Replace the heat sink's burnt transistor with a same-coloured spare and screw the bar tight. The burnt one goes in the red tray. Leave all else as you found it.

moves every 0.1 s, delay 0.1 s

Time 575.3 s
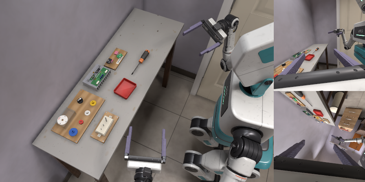C558 R568714454417507445555522419128e642780476 L510727345510507599600497491128e569755260

hold
R500498500 L500498500
R500493500e500493500 L500493500e500493500
R500487500e500486499 L500487500e500486500
R500481500e500481499 L500481500e500481500
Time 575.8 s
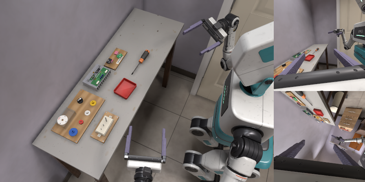C558 R568711454417507445555522419128e642779476 L510725345510507599600497491128e569754260

R500476500e500477503 L500477500e499478500
R500473500e499474506 L500473500e498476499
R500476500e499477503 L500475500e499477499
R500479500e500479500 L500479500e500479500
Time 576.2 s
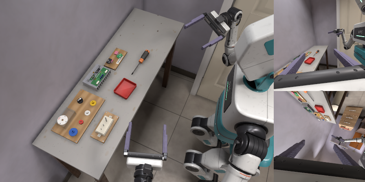C558 R568701454417507445555522419128e642769478 L510714345510507599600497491128e569744260

R500480500e500480499 L500480500e500480500
R500480500e500480500 L500480500e500480500
R500481500e500481499 L500481500e500481500
R500481500e500481498 L500482500e501481500
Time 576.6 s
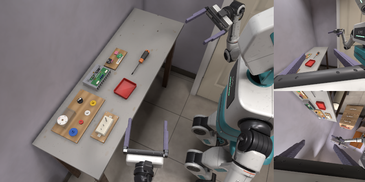C558 R568692454417507445555522419128e642760478 L510706345510507599600497491128e569735260

R500480500e500480499 L500480500e500480500
R500480500e500480500 L500479500e500480500
R500481500e500481499 L500481500e500481500
R500481500e500481499 L500481500e500481500
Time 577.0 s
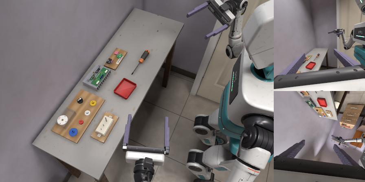C558 R568682454417507445555522419128e642749478 L510696345510507599600497491128e569724260

R500482500e500481498 L500482500e501481500
R500486500e501484493 L500486500e502483501
R500493500e501491493 L500493500e502490501
hold
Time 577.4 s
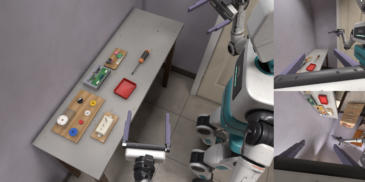C558 R568676454417507445555522419128e642744476 L510690345510507599600497491128e569718260

hold
hold
hold
hold
B504500498
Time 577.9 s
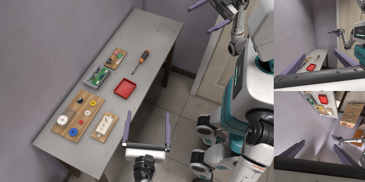C558 R568676454417507445555522419128e642743476 L510690345510507599600497491128e569718260

B513500494
B526500488
B538499481
B548499476
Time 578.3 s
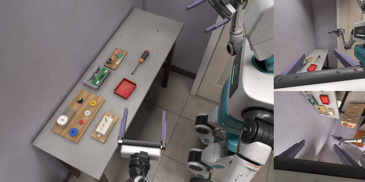C558 R565676457416507447553522418128e639743477 L505690349511507599599498489128e562718263

B556499473
R500500501 L499500501 B561498470
B564498469
B563498469
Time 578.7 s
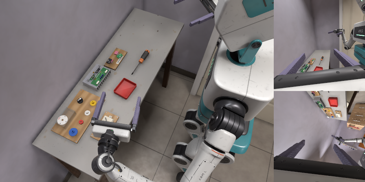C558 R549676470412507454546522414128e625743484 L481690367519507598598497481128e531718277

B560498470
B554499473
B545499478
B535499483
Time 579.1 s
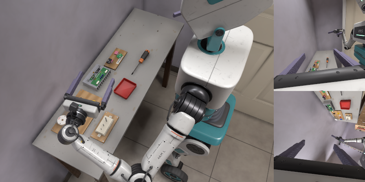C558 R534677486408507462539522410128e610743493 L456690390528507596596497472128e498718295

R501499499 L502499498 B523500488
B510500494
R501499498
L501499499
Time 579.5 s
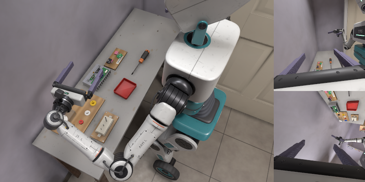C558 R527677493406507465535522409128e604743497 L446690400532507594595497468128e485718304

hold
hold
hold
hold
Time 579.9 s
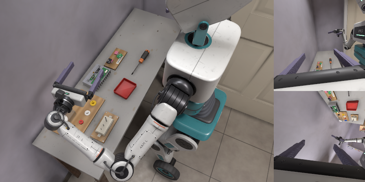C558 R528676493406507465535522409128e605743497 L447690399532507595595497468128e485718303

hold
R499498497498498500500
R499494491495495501500
R499490484491492501500
R499485477487488500500e499497505
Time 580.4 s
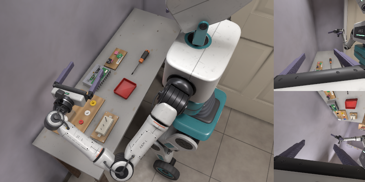C558 R528675490408504461540518410128e604743498 L447690400532507595595497468128e485718303

R501480471483484500500e499496507
R504476467478480499500e497496507
R507471466474476496500e495496508
R510467467470473493500e494494509
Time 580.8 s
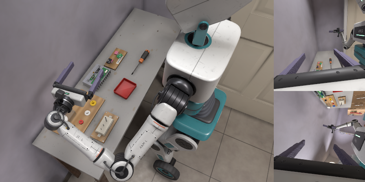C558 R528666477422491438562492422128e603741501 L447690400532507595595497468128e485718303

R513463471466470490500e494495508
R514460478463467485500e494494509
R513458487461464480500e493493510
R508457498459462474500e493493510
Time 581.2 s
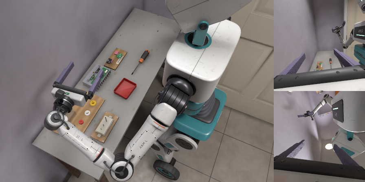C558 R533651466448469421581454465128e601738505 L447690400532507595595497469128e485718303

R498459509458460469500e494492510
R485464520458459465500e495491510
R470472528457458461500e495491510
R455483533457458457500e496491510
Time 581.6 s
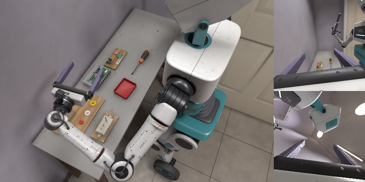C558 R531632471474433430538427557128e597733511 L447690400532507595595497469128e485718303

R440498534458458454500e497490510
R428515532458459453500e498490510
R420534527458462452500e498490509
R418552520458465451500e500490509
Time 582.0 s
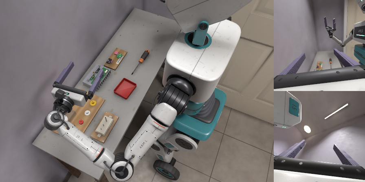C558 R503634485456420459452482586128e595729515 L447690400532507595595497469128e485718303

R422568513459468452500e501490509
R431581506460472453500e501490508
R442590500462477455500e501490507
R455593494465481457500
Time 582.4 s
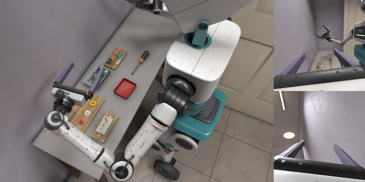C558 R474660489425440473435560547128e595726518 L447690400532507595595497469128e485718303

R468592491468485460500
R480588490470488463500
R490580489474491467500
R497569489478494471500
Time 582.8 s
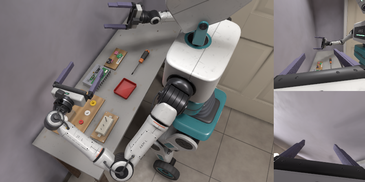C558 R459700486406479473480598494128e595722520 L447690400532507595595497469128e485718303

R502557490482496476500
R504544492487497482500
R504530496491498488500
R503517497495499493500
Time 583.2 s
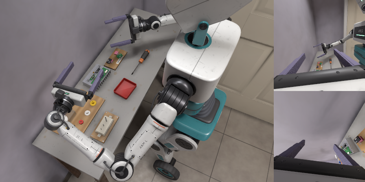C558 R459727481405507468519592464128e596719522 L447690400532507595595497469128e485718303

R501506499
R500501499500500499500
hold
hold
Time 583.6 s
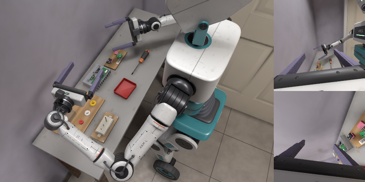C558 R460730481406510467523589462128e596720522 L447690400532507595595497468128e485718303

hold
hold
R498500498504499499460 L506505507497502496460
R496500496509497497460 L513510515494504491460
R494498494514495496460 L520516523491507486460
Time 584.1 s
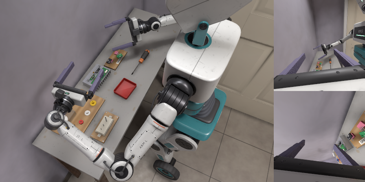C558 R459730480407513467524591466128e594719522 L449692402534508594594492467126e484717304

R494497493516493495460 L526521529488508482460
R496495495516493494460 L529525533485508482460
R499492498514493494476 L530526534483507484460
R501490500512493494500e488476511 L531527534482505486468
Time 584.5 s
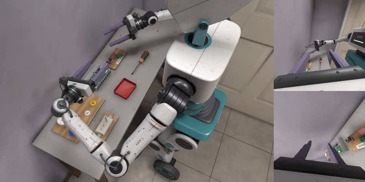C558 R457729478411526463532594487060e589715525 L458700413546514588586466461078e481717308

R503488502510494493500 L531528534481504489500
R505486504508495493500 L530528533482504492500
R506484505506496492500 L530528533482503495500
R506483506505497492500 L530529532482502498500
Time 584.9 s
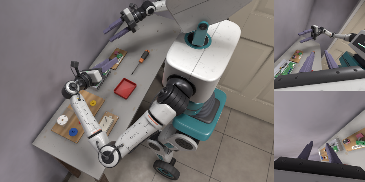C558 R459723479418542460543590506056e584703529 L473713429557530577574440469046e473718319

R507482507503498491500 L530529532483501502500
R509481507501500490500 L529530532485501506500
R510480507499502489500 L528530532487502509500
R511480505496503487500 L526530533490502513500
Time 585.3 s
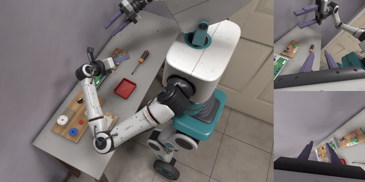C558 R462715482426554461555583510056e581696531 L486726443557550565576437482046e467718333

R513480503494504484500 L525529534492503516500
R515480498493505482500 L524528534496505519500
R516482493492506480500 L524528534500508522500
R518484487491505477500 L523526534503511523500
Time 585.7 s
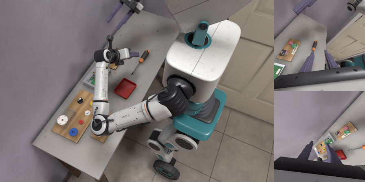C558 R467707483436566460572570501056e576691532 L496737457547567557587453483046e464717347

R519486482491504476500 L522524533505513522500
R519488478492502476500 L521522529506514520500
R519490475494501477500e472480491 L519519525506515518500
R515493479496500482500e478483492 L515514518505513513500
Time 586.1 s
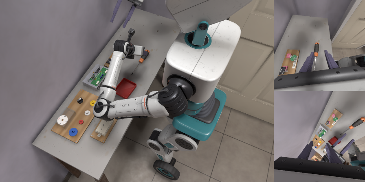C558 R475701475459579454591540488056e565682529 L506748471534577554592484464046e466718364

R511495485497500487500 L511510512504509508500
R506498492499500493500 L506505506503505504500
R502499497500499498500
L500500500500500500500
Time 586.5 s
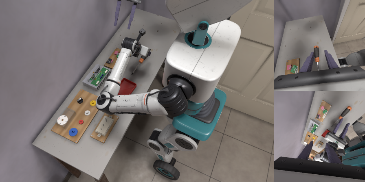C558 R480698468477584451597519487056e558677526 L511753476531579554587500450046e468718371

hold
L499501500
L495508499
L490517498
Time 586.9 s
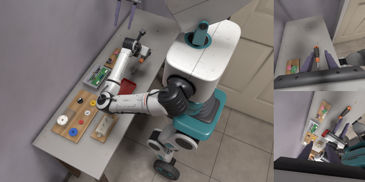C558 R480698468477584450597520487056e558677526 L511753477531579554587500450046e468718371

L487526499
L487531499500501500500
L491530501
L496526502
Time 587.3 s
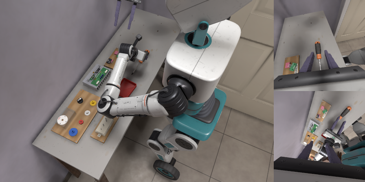C558 R480698468477584450597520487056e558677526 L506765476531579553586500450046e469722367

L500520502
L501514502
L501506501
hold
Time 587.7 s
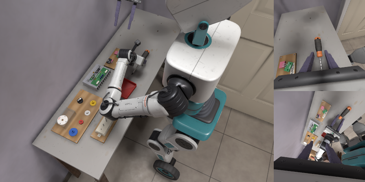C558 R480698468477584450597520487056e558677526 L505772477531579553586500450046e471724367

L500500500
L499500500500500500460
L500500500500500500460
L500500500500500500460
hold
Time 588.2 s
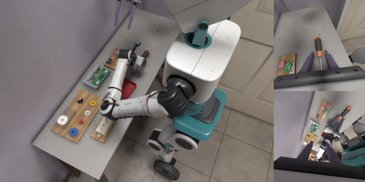C558 R480698468477584450597520487056e558677526 L505773477531579553586500450043e471725367

L500500500500500500460
L500500500500500500473
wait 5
L500493500
L500485500
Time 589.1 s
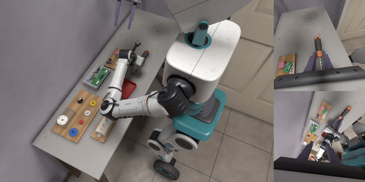C558 R480698468477584450597520487056e558677526 L506773477531579553586500450026e471724367

L499475501
L499469500501500500500
L496466497504499500500
L492466494507498499500
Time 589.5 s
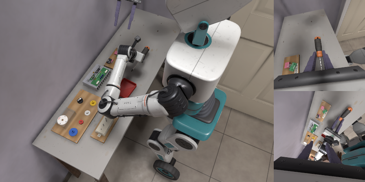C558 R480698468477584450597520487056e558677526 L505763477531578554586500450026e469721368

L485468491513497497500
L480471488518495497500
L477473485521494496500
L475473484523494496500
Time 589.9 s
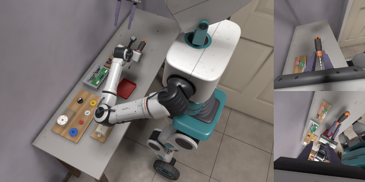C558 R480698468477584450597520487056e558677526 L498748472529564571590508456026e467722348

L474473484523494496500
L474473483523494497500
L474472482524494497500
L474472482524494496500
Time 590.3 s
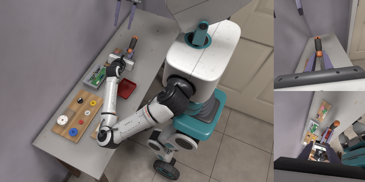C558 R480698468477584450597520487056e558677526 L487736465525534591594516469026e474724327

L474474482522493497500
L476477484520494497500
L481481487516495498500
L487486491511497499500
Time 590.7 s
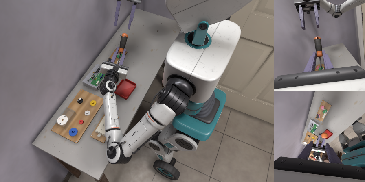C558 R480698468477584450597520487056e558677526 L477727458518506598596519481026e483730319

L494492495506498500500
hold
hold
hold
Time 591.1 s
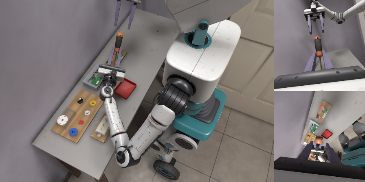C558 R480698468477584450597520487056e558677526 L473723455514495599597520487026e490735318

hold
hold
L501500500
hold
L501500500
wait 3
R498508497 L500500500
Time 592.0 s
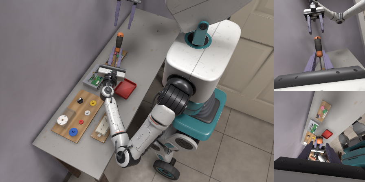C558 R480698468477584450597520487056e558677526 L474723455514495599597520487026e490735318

R495517493499500500487
R493526488
R492530485
R492530483
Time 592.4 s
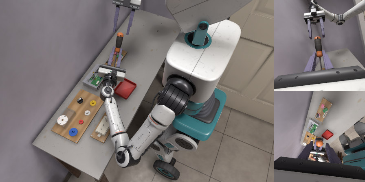C558 R478708464477583450597519487056e556682526 L474723455514495599597520487026e490735318

R493527484
R494521487500500500500
R496514491
R498507496
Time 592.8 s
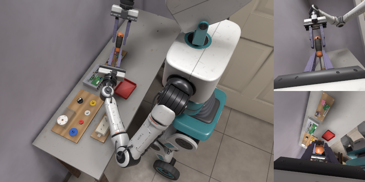C558 R475718458477583450597519487043e554687524 L474723455514495599597520487026e490735318

hold
R500500500
R500500500500500500460
R500500500500500500460
R500500500500500500460
R500500500500500500465
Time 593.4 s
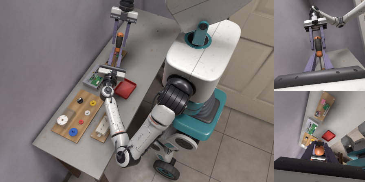C558 R475719458477583450597519487035e554687524 L474723455514495599597520487026e490735318

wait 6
L500500500500500500520
hold
hold
hold
hold
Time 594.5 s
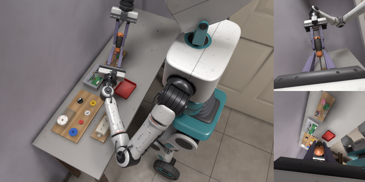C558 R475719458477583450597519487033e554687524 L474723455514495599597520487046e490735318

hold
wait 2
B504500502
R500499500 B514500508
B524500513
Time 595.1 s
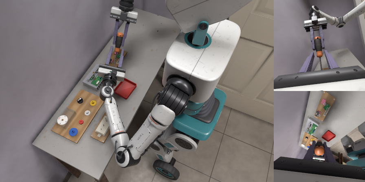C558 R473718458477583450597520488033e551687525 L472722455513495599597520488046e489735319

B525500514
B515500508
hold
hold
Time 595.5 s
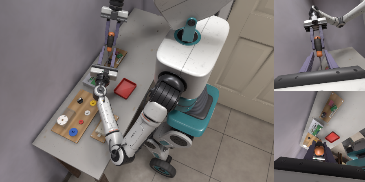C558 R464719459479583449598519491033e541687528 L463723456511495599598520490046e485735320

hold
hold
hold
hold
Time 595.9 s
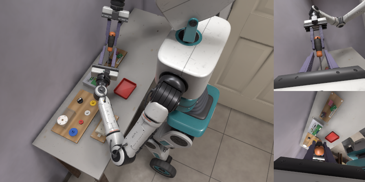C558 R465719459479583449598519491033e542687527 L464723456511495599598520490046e485735320

R500500500 L500496494
L500493488
L501489482
R499499499501500500500 L500487479
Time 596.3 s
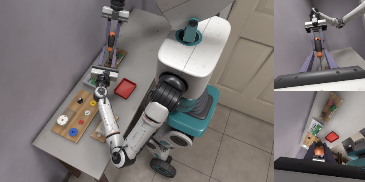C558 R465719459479583449598519491033e542687527 L464721453511495599598520491046e485734318

R494499497504500499500 L500489481
R488499494507500498500 L501492487
R480498490512501496500 L500495494
R474497487517501495500 L500498498
